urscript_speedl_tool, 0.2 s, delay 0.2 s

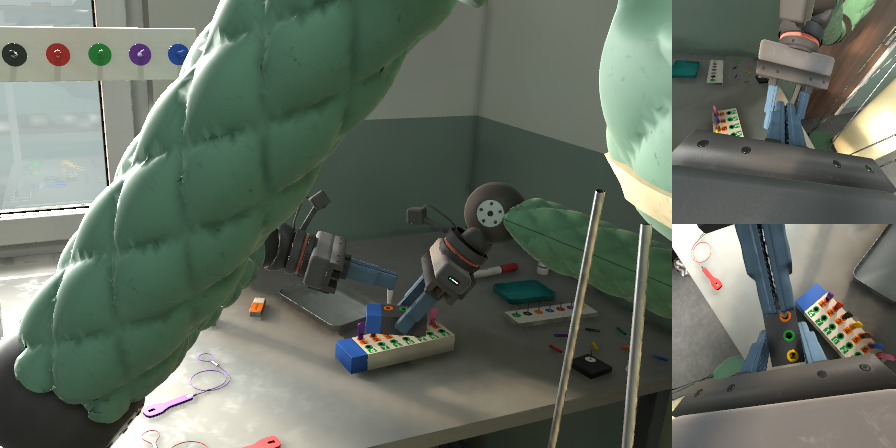R 116 454 906, -58 82 3, 6 0 100, 40. L 89 398 914, 96 26 -6, -6 1 -100, 2. Camera 1336, 1 32 95, 100 -3 0

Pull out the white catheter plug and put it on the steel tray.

speedl(in_tool([0.002, 0.002, 0.001, 0.01, -0.01, 0.00]), a=5) # right
rq_move(255) # right
speedl(in_tool([0.016, 0.003, -0.007, 0.00, 0.00, 0.00]), a=5) # left
rq_move(255) # left
